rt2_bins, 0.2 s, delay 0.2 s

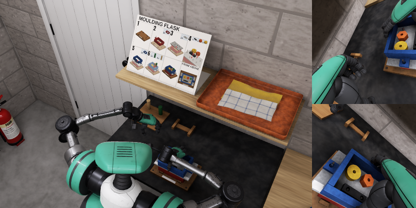R 433 -42 872, -3 0 -100, 100 0 -3, 96, tips 14 -2 124, 21 122 111, 4 122 114, -13 122 112, -28 116 93. L 499 141 933, 0 -1 -100, -70 71 0, 53, tips 15 -13 124, 21 -81 125, 4 -81 125, -13 -81 122, -27 -83 109. Base. Camera -335 -493 2186, 58 41 -70, 54 -84 -4

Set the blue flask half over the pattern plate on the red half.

0 129 128 128 128 129 128 1 126 122 126 128 131 126 128 131 126 128 131 125 128 129 127 146 135 125 128 128 151 114 128 128 128 128 128 128 128 128 128 128 128 128 128 128 128 128 128 128
